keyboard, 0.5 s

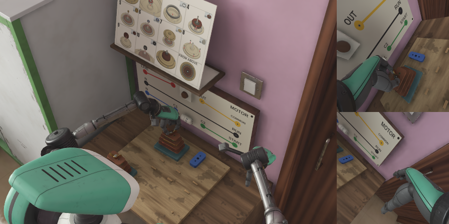R 250 1112 790, 0 100 0, 48 0 88, 96, tips 15 -12 123, 21 106 124, 4 106 125, -13 107 122, -28 104 102. L -31 1248 1094, 0 100 0, -94 0 -33, 9, tips 20 -31 124, 15 -67 125, 7 -44 68, -10 -40 61, -21 -40 54. Base. Camera 1385, -2 72 69, 100 3 0

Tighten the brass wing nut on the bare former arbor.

L> a1 e19 z2 thumb 0 3 0 index 0 -2 0 middle 0 0 3 ring 0 -1 3 little -1 0 3
